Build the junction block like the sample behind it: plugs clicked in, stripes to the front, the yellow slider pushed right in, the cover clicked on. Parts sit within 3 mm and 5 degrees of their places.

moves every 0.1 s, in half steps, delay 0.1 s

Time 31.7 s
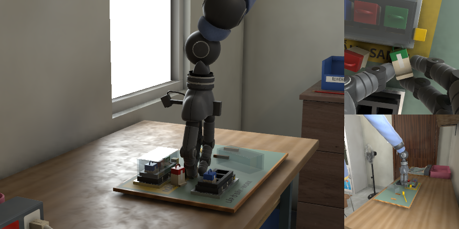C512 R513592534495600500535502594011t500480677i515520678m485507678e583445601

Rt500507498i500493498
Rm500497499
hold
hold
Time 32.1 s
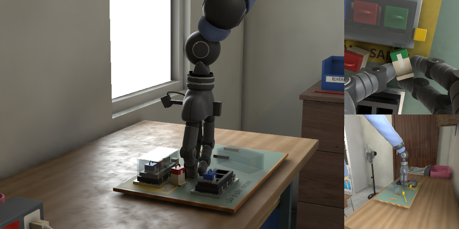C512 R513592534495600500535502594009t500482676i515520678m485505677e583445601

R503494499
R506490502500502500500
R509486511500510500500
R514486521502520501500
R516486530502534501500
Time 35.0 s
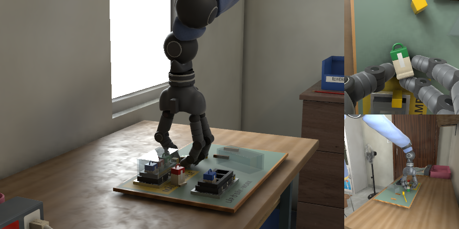C512 R507592552503600507590500456015t500478677i515524678m485509677e578463615

Ri500501500
hold
Rm500504500
R503494499494500500500
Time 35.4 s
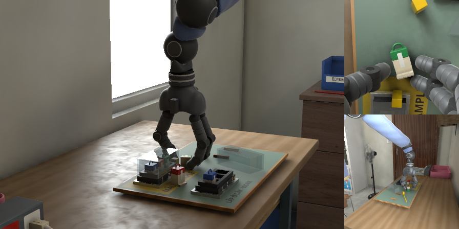C512 R507592552503600507590500456031t500473677i515528678m485525678e578463615

R502490501483500501500
R503484505470500503500m500500501
R503480509456502505500m500499500e536530633
R503482518450502507500m500499500e549536650
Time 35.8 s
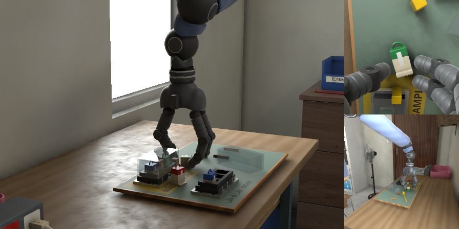C512 R507591552502600496590496457032t500473677i515527678m485527678e580465626

R503486524448500506500e556554654
R505492529446500506500
R505496531444502505500
R506500535442502505500
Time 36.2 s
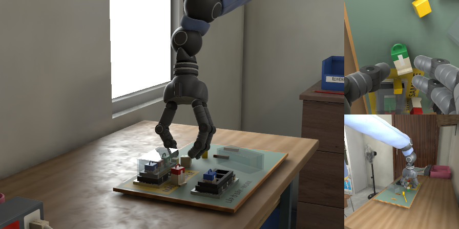C512 R508588555497592462590486459032t500473677i515527678m485527678e592474655

R506498535443500507500
R506498533450500507500
R505498523463500505500
R503500511479500502500
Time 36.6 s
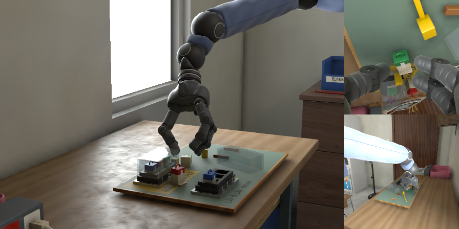C512 R509588562493572431591476466032t500473677i515527678m485527678e606496680

hold
hold
R503498499
hold
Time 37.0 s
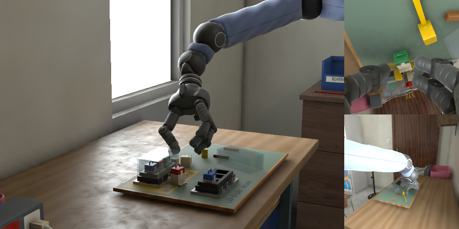C512 R509588563493565424591474468032t500473677i515527678m485527678e609502684

hold
R502500494t500501500i500499500m500499500
R501502492
R500506487497502501500e497506497
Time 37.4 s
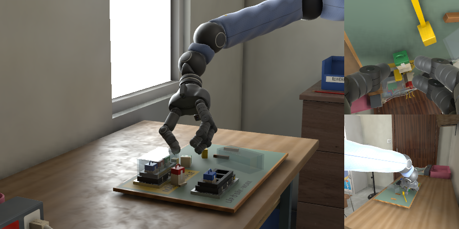C512 R509588563493565424591473468031t500473677i515527678m485527678e610502685

R500510485e495508494
R501512484e493514496
R499510483e490514491
R500508485e493514496
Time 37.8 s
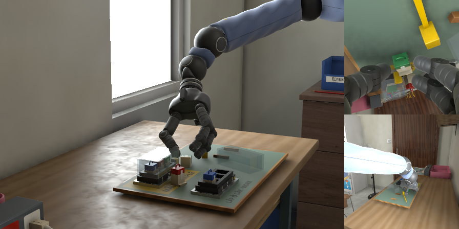C512 R509590561492564424591474468030t500473677i515526678m485526678e609503684

R501504490
Rt500499500
hold
Rt500505500i500495500m500495500
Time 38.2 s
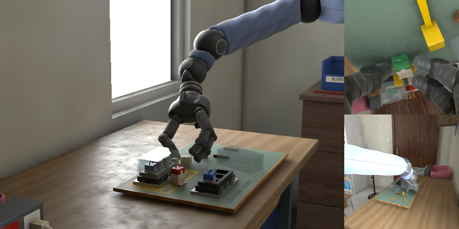C512 R509591559492564424591474468030t500474676i515526678m485526678e608504683

hold
Ri500495500m500495500
R501498498t500505500i500495500m500495500
Rt500505500i500495500m500495500
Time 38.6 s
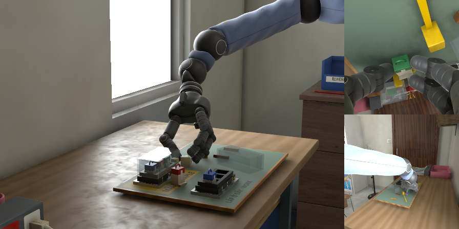C512 R509592559492564424591474468020t500478677i515521678m485521678e608504683

Rt500502500i500498500m500495500
Rt500499500i500500499m500495500
Rm500495500
Rm500495500
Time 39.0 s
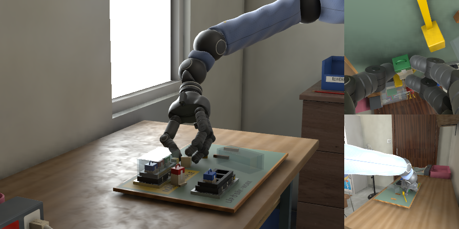C512 R509592559492564424591474468016t500479677i515521678m485515678e608504683

Rm500495500
Rm500495500
Rm500495500
Rt500504499i500498500m500499499
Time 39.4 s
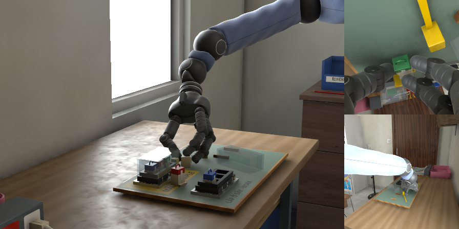C512 R508592559492564424591474468014t500479677i515521678m485510678e608504683

Rt500507498i500496499m500498498
hold
Rt500504499
Ri500494499m500499500
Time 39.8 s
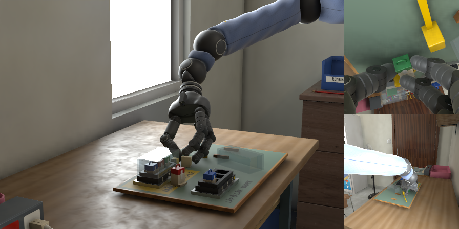C512 R508592559492564424591474468010t500482676i515521678m485508677e608504683

Rt500504499i500494498m500499500
hold
Rt500505498i500494498m500498500
Ri500493498
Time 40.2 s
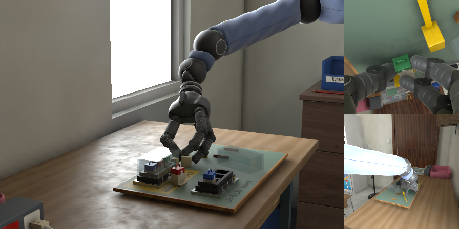C512 R508592559492564424591474468010t500481677i515520678m485507677e608504683

R501496498t500506498
R501492498
R501484498502498501500
R501478498504498501500t500504499
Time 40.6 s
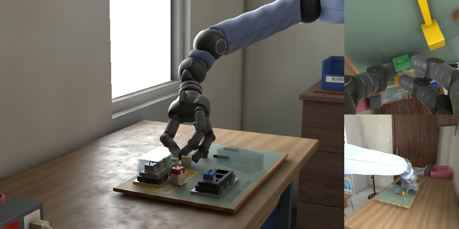C512 R508591559492564424591474468009t500482676i515521678m485506677e608504683

R499474496510494501500
R499472496520488504500
R495474494530482505500t500505498
R495482496540476506500t500506498
